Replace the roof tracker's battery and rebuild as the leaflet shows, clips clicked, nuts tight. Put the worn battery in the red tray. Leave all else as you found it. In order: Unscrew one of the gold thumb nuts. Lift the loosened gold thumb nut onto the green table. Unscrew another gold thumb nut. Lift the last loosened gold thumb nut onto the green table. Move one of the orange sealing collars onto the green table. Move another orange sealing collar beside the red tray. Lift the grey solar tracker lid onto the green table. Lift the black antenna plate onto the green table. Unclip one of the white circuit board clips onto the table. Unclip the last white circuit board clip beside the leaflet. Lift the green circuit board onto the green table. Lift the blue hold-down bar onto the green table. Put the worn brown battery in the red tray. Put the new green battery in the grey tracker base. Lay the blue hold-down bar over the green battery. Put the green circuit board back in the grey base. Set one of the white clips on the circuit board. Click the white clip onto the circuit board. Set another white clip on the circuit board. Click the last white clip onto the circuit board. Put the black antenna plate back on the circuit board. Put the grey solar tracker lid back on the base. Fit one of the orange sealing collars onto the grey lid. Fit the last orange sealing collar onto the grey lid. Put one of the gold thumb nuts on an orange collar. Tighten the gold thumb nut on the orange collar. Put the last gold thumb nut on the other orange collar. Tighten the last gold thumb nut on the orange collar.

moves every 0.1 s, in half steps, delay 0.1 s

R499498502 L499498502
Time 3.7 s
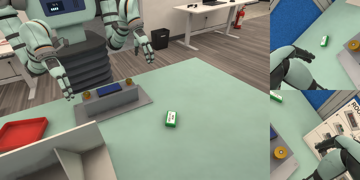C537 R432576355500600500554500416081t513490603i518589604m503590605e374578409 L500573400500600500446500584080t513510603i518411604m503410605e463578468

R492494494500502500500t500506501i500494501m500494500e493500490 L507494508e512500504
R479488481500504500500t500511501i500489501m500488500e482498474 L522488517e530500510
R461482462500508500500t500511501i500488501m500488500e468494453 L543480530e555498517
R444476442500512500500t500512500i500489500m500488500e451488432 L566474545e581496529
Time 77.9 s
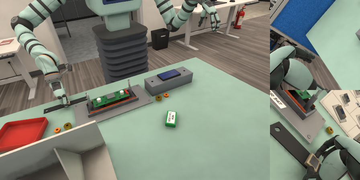C537 R410612377500600500540501408012t515522591i515555592m505538553e355539448 L583562447500600500461500592080t513510603i518411604m503410605e556572512

hold
Rt500505498i501494498
Rt500501500i500499500
Rt500499500i500501500
Rt500498500i500502500
Rt500497500i500502500
Rt500497500i500503500
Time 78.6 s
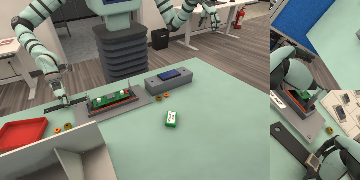C537 R410612377499600500540501408014t515521591i515556592m505538553e355540448 L583562447500600500461500592080t513510603i518411604m503410605e556572512

Rt499493500i499509500m500499503
Rt499496500m500500505
Ri499504499m500500506
Rm500500505
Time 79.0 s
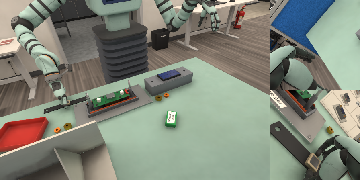C537 R410613377499600500540501408023t514515591i514563592m505537555e355540448 L583562447500600500461500592080t513510603i518411604m503410605e556572512

R501488503i500499500m500499504
R499470502m500499503
R499462502t500500499m500500502
R501466503
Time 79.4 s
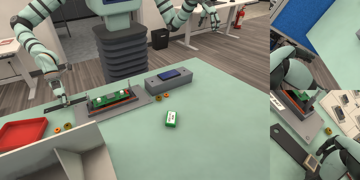C537 R410610377499600500540500408023t514515591i514564591m505536561e354538448 L583562447500600500461500592080t513510603i518411604m503410605e556572512

R501476503
R501488503
hold
hold
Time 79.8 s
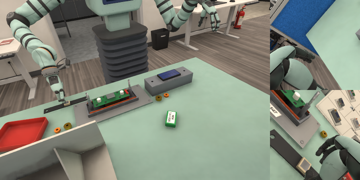C537 R410605377499600500540501408023t514515590i514563592m505537562e353535447 L583562447500600500461500592080t513510603i518411604m503410605e556572512

hold
Rt500499503i499503504m500500503
Rt500493510i500511511m499503518
Rt501483513i502520512m498522536
Rt500478509i504521507m498544537
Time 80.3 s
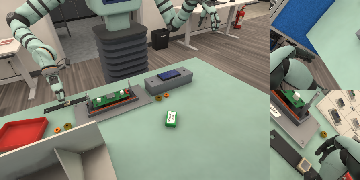C537 R410605377499600500540501408032t514510597i513572600m505537574e353535447 L583562447500600500461500592080t513510603i518411604m503410605e556572512

Rt500483503i504512502m499547523
Rt499491500i503505500m500531506
Rt499496500m500515500
hold
